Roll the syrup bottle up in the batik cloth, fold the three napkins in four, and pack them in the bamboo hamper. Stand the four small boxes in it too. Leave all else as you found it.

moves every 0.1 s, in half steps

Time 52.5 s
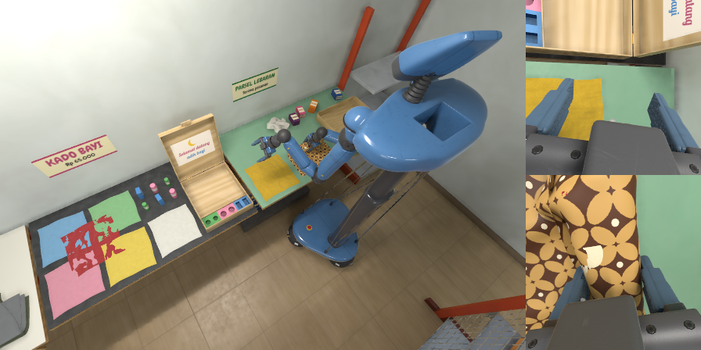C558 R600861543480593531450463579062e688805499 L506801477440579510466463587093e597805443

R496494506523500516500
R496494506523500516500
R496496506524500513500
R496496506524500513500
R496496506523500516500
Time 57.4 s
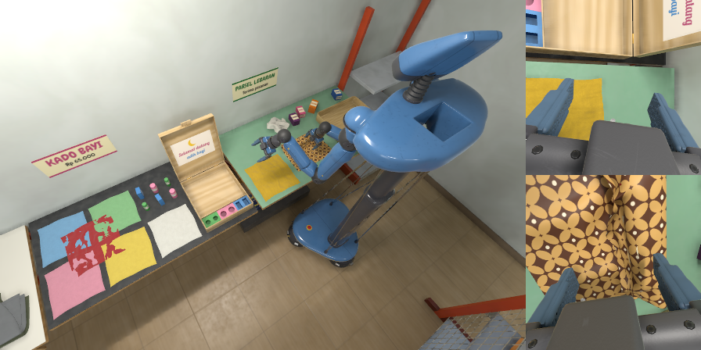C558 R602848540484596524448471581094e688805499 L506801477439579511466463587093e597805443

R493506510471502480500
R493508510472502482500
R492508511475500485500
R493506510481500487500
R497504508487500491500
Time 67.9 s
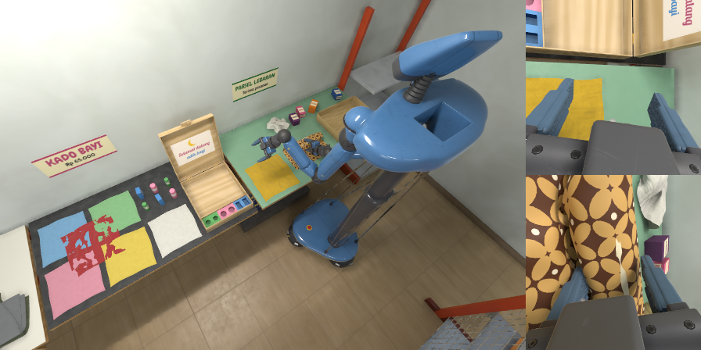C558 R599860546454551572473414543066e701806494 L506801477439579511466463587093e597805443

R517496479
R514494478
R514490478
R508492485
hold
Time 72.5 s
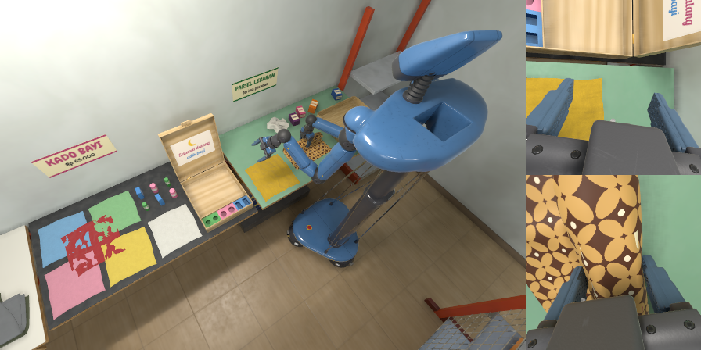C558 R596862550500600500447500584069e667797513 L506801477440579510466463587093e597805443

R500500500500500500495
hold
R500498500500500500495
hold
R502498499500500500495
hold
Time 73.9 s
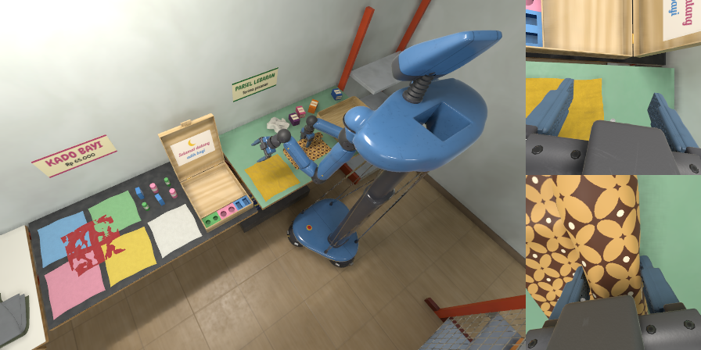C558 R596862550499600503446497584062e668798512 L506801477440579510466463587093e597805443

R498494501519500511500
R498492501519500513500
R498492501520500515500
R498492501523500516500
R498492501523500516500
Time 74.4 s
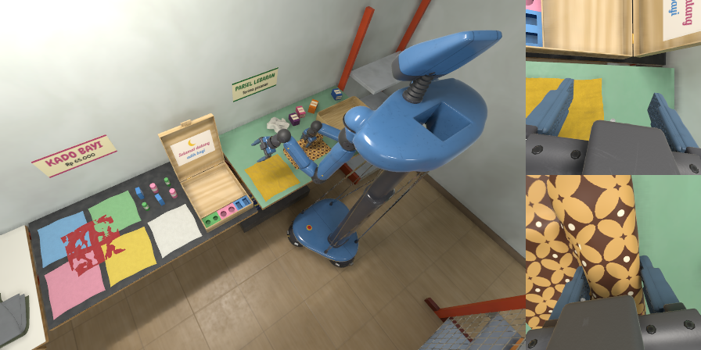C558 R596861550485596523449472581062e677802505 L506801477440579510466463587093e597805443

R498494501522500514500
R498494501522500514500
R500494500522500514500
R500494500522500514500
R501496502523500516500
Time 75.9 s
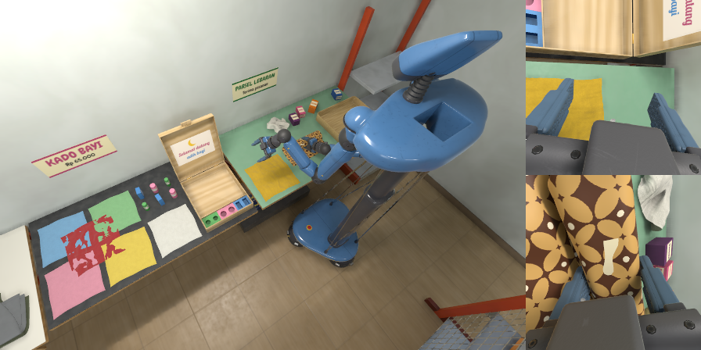C558 R595861552456555571471417547062e696806495 L506801477439579510466463587093e597805443

R500500500512500507500
hold
hold
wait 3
R501500502500500500510
R501500502500500500504
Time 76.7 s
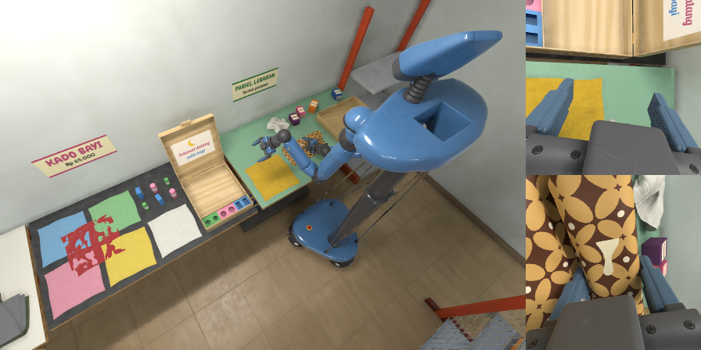C558 R595861552454550573473413542062e697806495 L506801477439579511466463587093e597805443

hold
hold
hold
hold
R501502497
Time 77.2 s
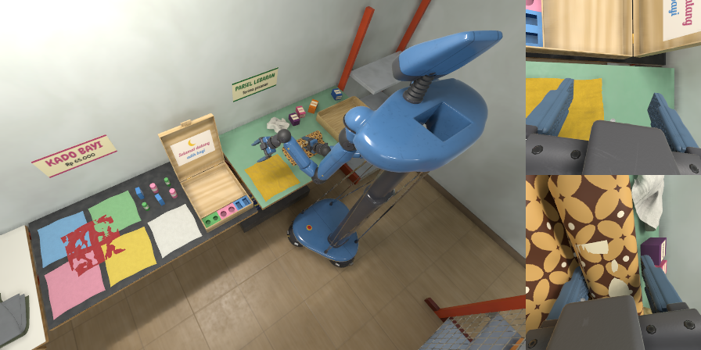C558 R595861552454550573474413542065e697806495 L506801477439579511466463587093e597805443

R506500493
R509500487
R512498483
R515498480
R514498478
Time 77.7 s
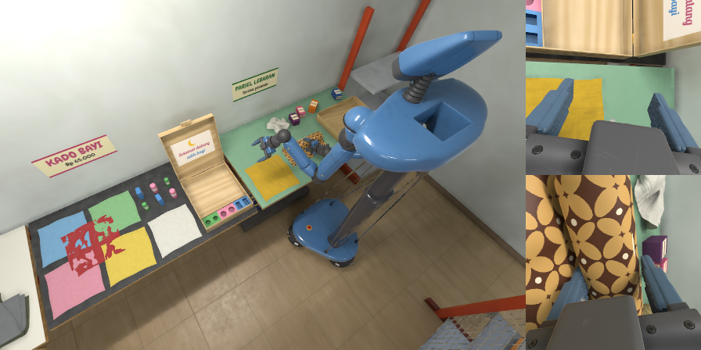C558 R597861548454550573473413542066e700806495 L506801477440579510466463587093e597805443

R514498478
R516498477
R516494477
R514490478
R511492481
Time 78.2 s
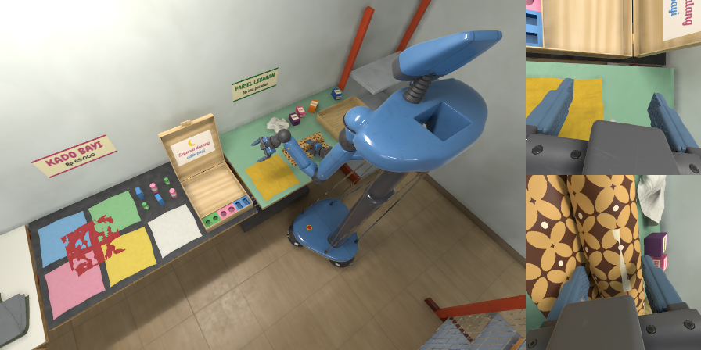C558 R601859542454550573473413542066e705806494 L506801477439579510466463587093e597805443

hold
hold
R501498502
hold
hold
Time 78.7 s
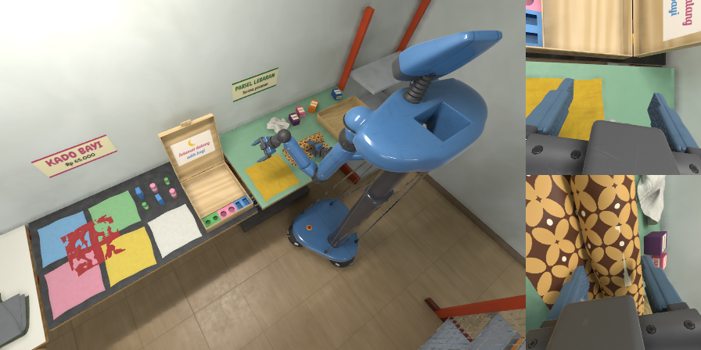C558 R602859541454550573473413542066e706806494 L506801477440579510466463587093e597805443

hold
hold
hold
R501492497496500497505
R502484495490500493515
R503478496483500488500
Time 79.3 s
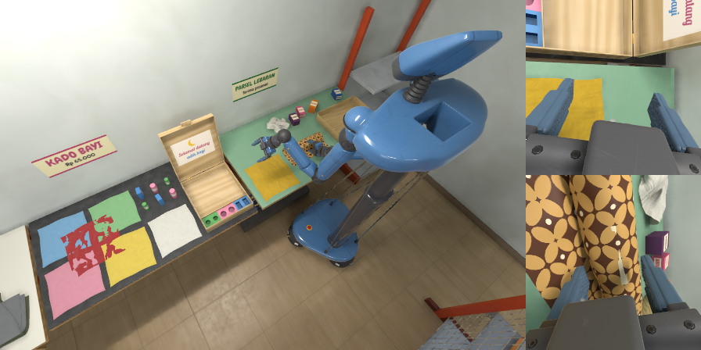C558 R602856540456555571471417547066e706806494 L506801477439579510466463587093e597805443

R505474496478500486521
R502474495474498483500
R499476498472498482504
R496480506472500482500
R493482512472500482500
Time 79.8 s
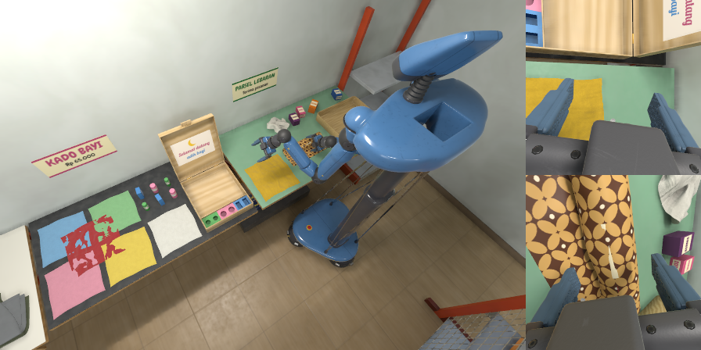C558 R603850540465575555459434563090e702806494 L506801477439579511466463587093e597805443

R488484517472500482500
R487488519474500481504
R489492519474500481500
R488496517472502482500
R490502516472502482500
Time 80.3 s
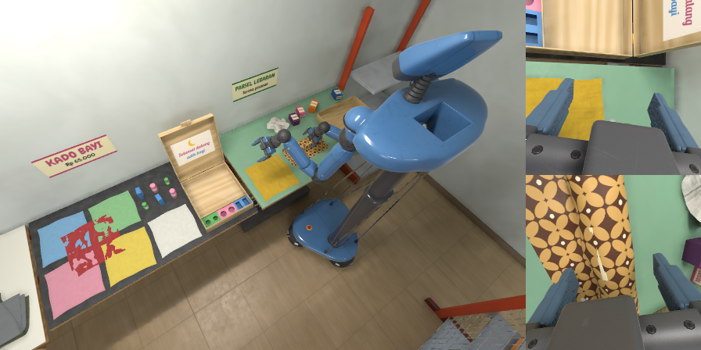C558 R599848545480593530450464579094e687805499 L506801477439579511466463587093e597805443

R490506516474500481500
R492510515474500481500
R493512512472500482500
R495514509472500482500
R498516505474500483500
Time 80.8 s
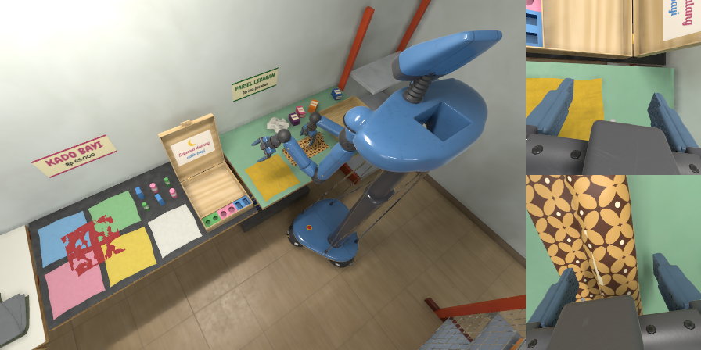C558 R597851548495600507446492584094e671800509 L506801477439579511466463587093e597805443

R499520503484500490500
R500526500
R501532497
R501536497
R500530500
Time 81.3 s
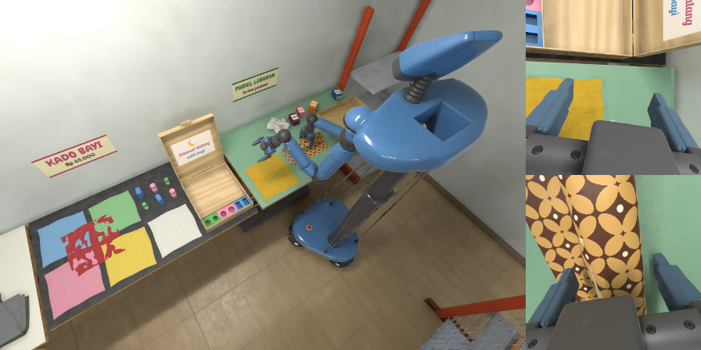C558 R597860548500600500446500584094e668798512 L506801477439579511466463587093e597805443

R498522501
R498512501
hold
R502498499
R502498499500500500495
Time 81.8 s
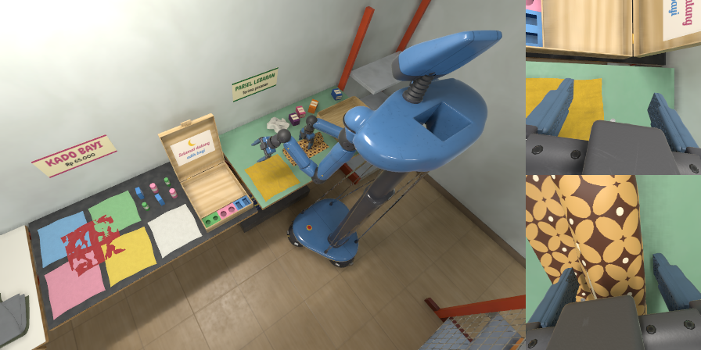C558 R597862549500600500446500584094e668798512 L506801477440579510466463587093e597805443

hold
hold
hold
R500500500500500500495
hold
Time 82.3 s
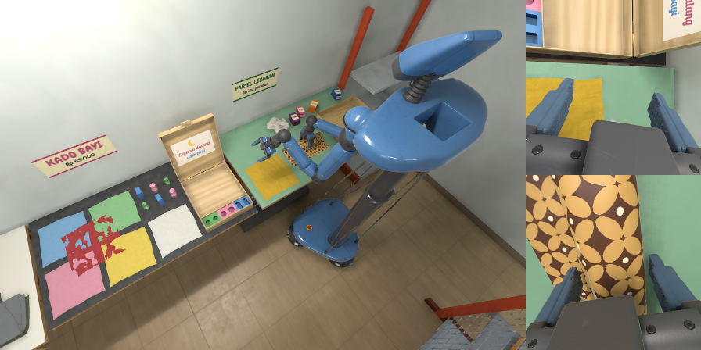C558 R597862549500600500446500584084e668798512 L506801477440579510466463587093e597805443

R500498500500500500495
hold
R500500500500500500495
hold
R500500500500500500495
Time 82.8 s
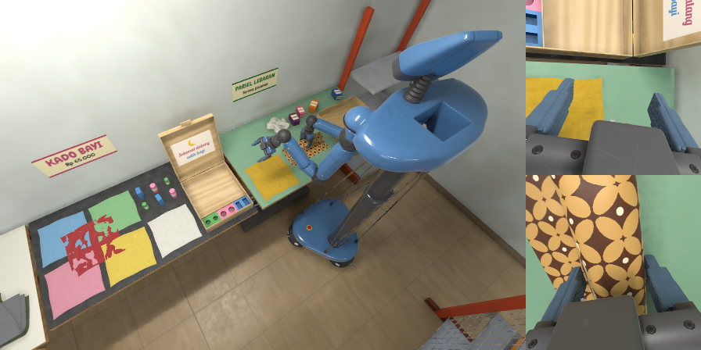C558 R597862549500600500446500584069e668798512 L506801477439579510466463587093e597805443

hold
R502498499500500500495
hold
R500500500500500500495
R500500500
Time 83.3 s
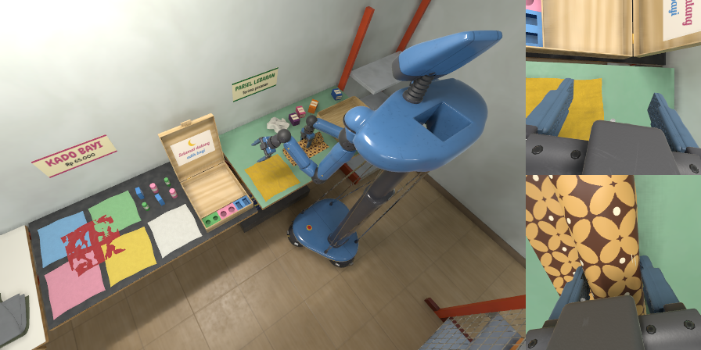C558 R597862549500600500446500584062e668798512 L506801477439579510466463587093e597805443

R500500500500500500495
hold
R500500500500500500495
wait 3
R500500500504500503500
R500498500509500505500
R501496502515500508500
R499496503519500511500
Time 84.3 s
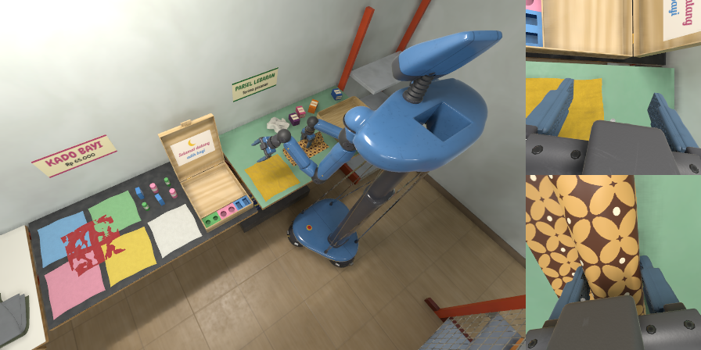C558 R597862549497600506446493584062e671800510 L506801477440579510466463587093e597805443

R499496503520500515500
R499494503522500514500
R499494503522500514500
R496494502523500516500
R498494501523500516500
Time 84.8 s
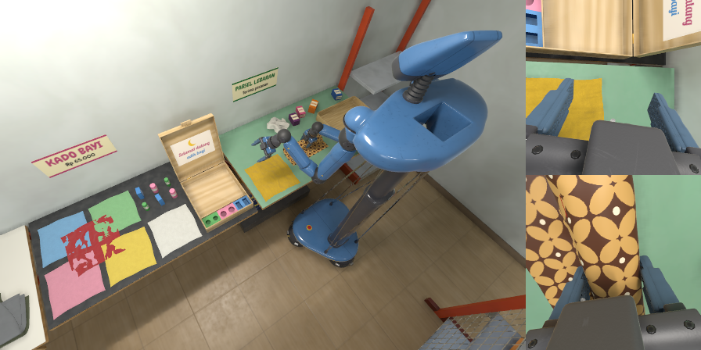C558 R597861549485596523448473581062e680803503 L506801477440579510466463587093e597805443

R498496501522500514500
R499496503522500514500
R499496503522500514500
R499496503523500516500
R498496501523500516500
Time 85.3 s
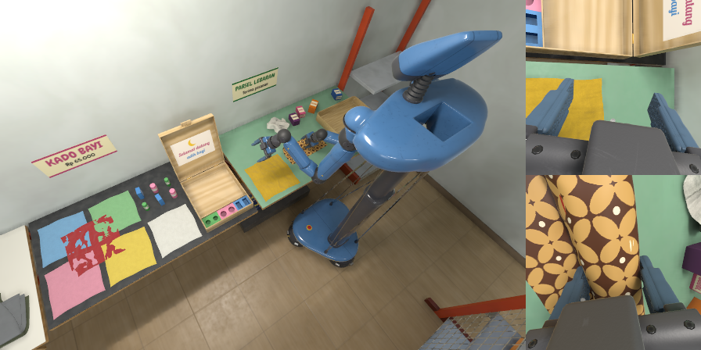C558 R596861550472585544454447572062e688805499 L506801477440579510466463587093e597805443

R500498500522500514500
R499498503522500514500
R499498503522500514500
R500498500522500514500
R501498502525500515500
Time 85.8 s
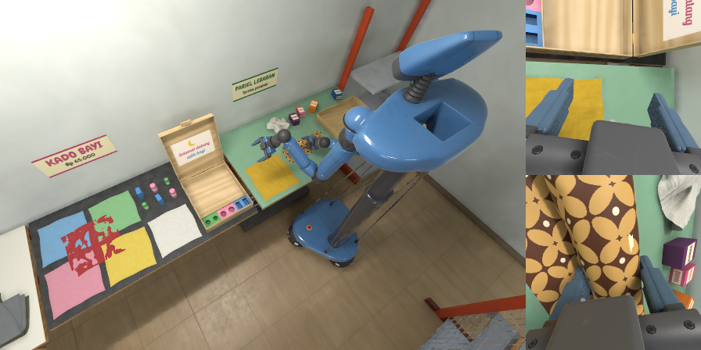C558 R596861551462570560463428559062e695806496 L506801477440579510466463587093e597805443

R499498503523500516500
R500500500521500512500
R500500500519500511500
R498502501516500510500
R499502503512500507500
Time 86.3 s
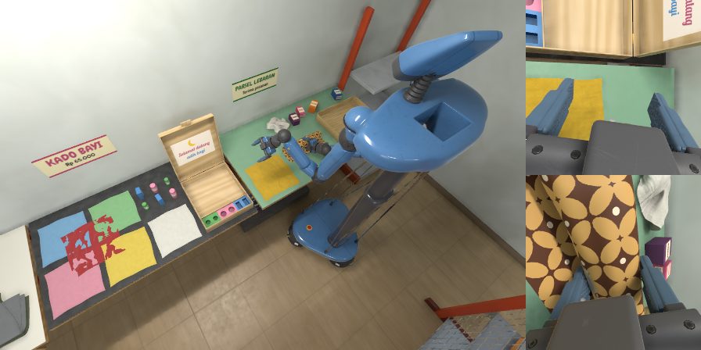C558 R596861551454552572472415544062e697806495 L506801477439579511466463587093e597805443

hold
hold
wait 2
R501500502500500500510
R501500502500500500504
hold
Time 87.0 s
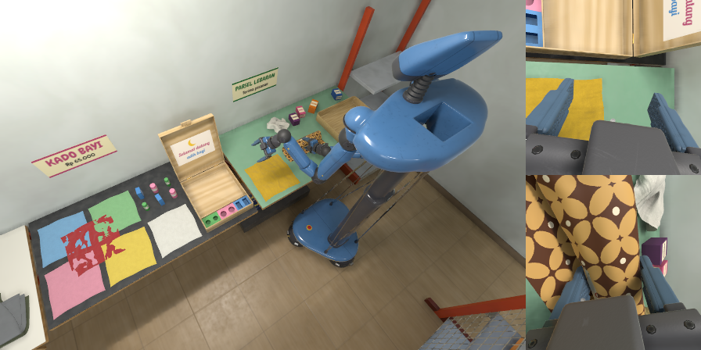C558 R595861551453550573473413542062e698806495 L506801477440579511466463587093e597805443

hold
R504506498
R506506495
R507500490
R510500484
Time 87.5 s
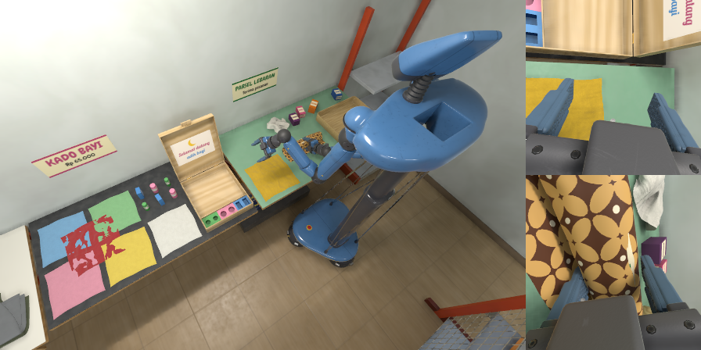C558 R596861550453550573473413542066e698806495 L506801477440579510466463587093e597805443

R513498481
R514498478
R516498477
R515498475
R513496476
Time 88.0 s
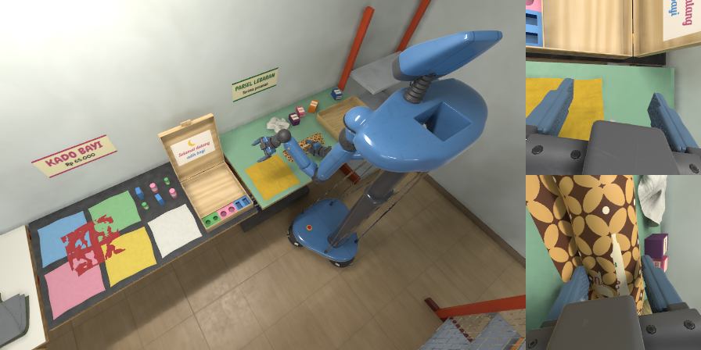C558 R600860544453550573473413542066e703806494 L506801477439579511466463587093e597805443

R514492478
R515490480
R509492487
hold
hold
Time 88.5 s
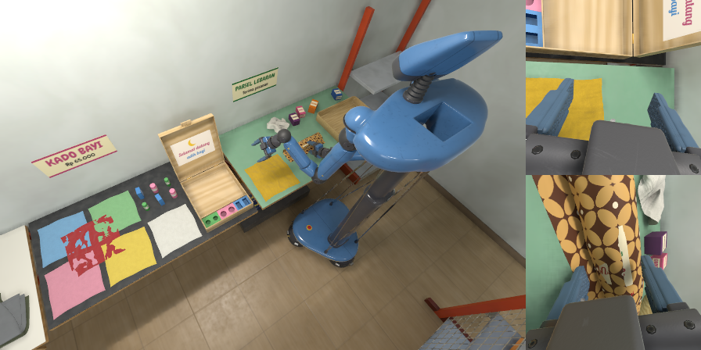C558 R603859540453550573473413542066e706806494 L506801477439579511466463587093e597805443

hold
hold
hold
hold
hold
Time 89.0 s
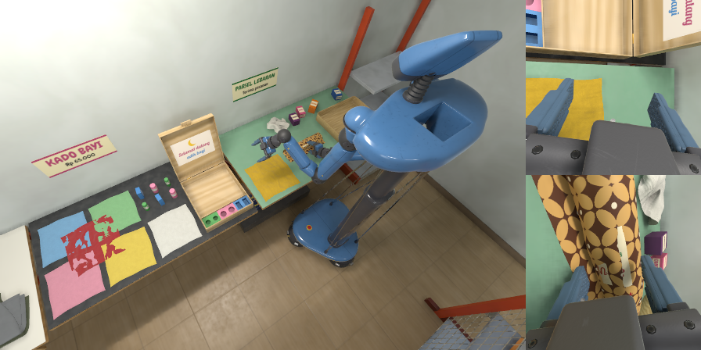C558 R603859540454550573473413542066e706806494 L506801477439579510466463587093e597805443

hold
R501492497496500497505
R503484496490500493515
R505478496481500489500
R505472496478500486521
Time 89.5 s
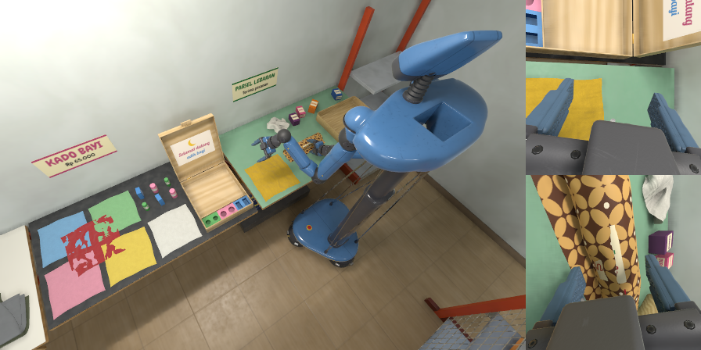C558 R603856539456557569469418549076e707806494 L506801477439579511466463587093e597805443

R502472495474500483500
R499478498472502482500
R494480505472500482500
R491482513472500482505
R489484519472500482500
